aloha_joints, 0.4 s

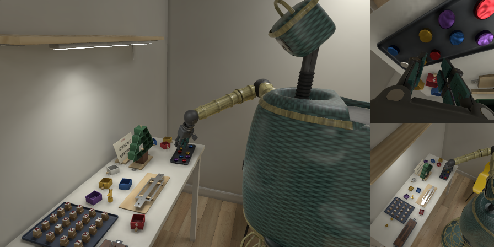R joints 110 75 52 122 -121 -69 87, 652 -462 63, 35 -22 -91, 53 85 0, 35. Torso joints 662. Base. Camera 106 846 722, 35 -87 -34, -92 -38 3
[1.924, 1.308, 0.915, 2.133, -2.113, -1.201, 1.519, 0.31, 0.662, 0.000, 0.000, 0.000]

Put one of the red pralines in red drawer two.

[1.893, 1.279, 0.897, 2.096, -2.135, -1.157, 1.537, 0.31, 0.662, 0.000, 0.000, 0.000]
